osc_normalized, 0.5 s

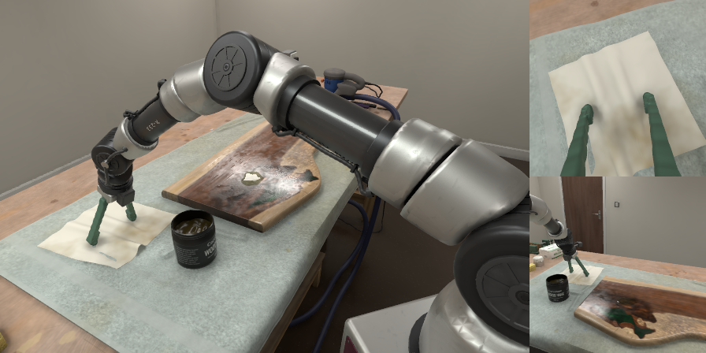R 528 -595 937, 25 -30 -92, -77 -64 0, 96. Camera 357 152 1483, -25 -82 -51, -96 28 1

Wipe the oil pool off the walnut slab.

[0.067, 0.060, 0.035, 0.000, -0.004, 0.000, -0.51]
